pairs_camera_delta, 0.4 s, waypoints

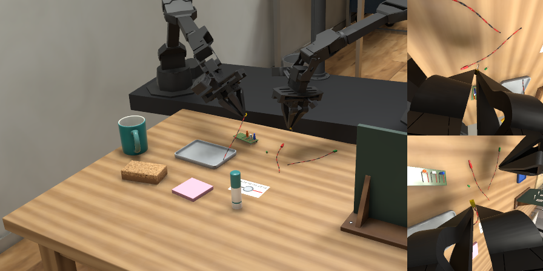R 105 -63 1683, 53 85 -5, 65 -44 -63, 6. L 238 -32 1667, -20 87 45, -85 8 -52, 4. Camera 791, -7 -90 -43

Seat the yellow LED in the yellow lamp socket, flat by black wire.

R: position x=+20 y=-11 z=-2 rotation rx=-0.9 ry=+10.7 rz=-11.9 grip=-6 | L: position x=-32 y=-45 z=+23 rotation rx=+9.8 ry=+14.6 rz=+21.4 grip=-4
